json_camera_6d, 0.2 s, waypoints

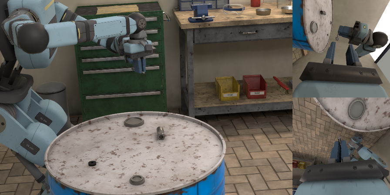R -24 -107 1737, 8 95 30, -83 23 -51, 6. L -51 -167 1859, 21 43 -88, -4 -89 -45, 32. Camera 1559, -6 -94 -35
{"right": {"position": [-0.024, -0.107, 1.737], "rotation": [0.552, 0.208, -0.808, -0.830, 0.234, -0.506], "gripper": 0.006}, "left": {"position": [-0.051, -0.167, 1.859], "rotation": [0.976, -0.130, 0.174, -0.040, -0.894, -0.446], "gripper": 0.032}}

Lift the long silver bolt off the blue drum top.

{"right": {"position": [-0.027, -0.131, 1.754], "rotation": [0.318, 0.260, -0.911, -0.945, 0.159, -0.285], "gripper": 0.000}, "left": {"position": [-0.047, -0.163, 1.845], "rotation": [0.975, -0.124, 0.185, -0.049, -0.929, -0.367], "gripper": 0.032}}
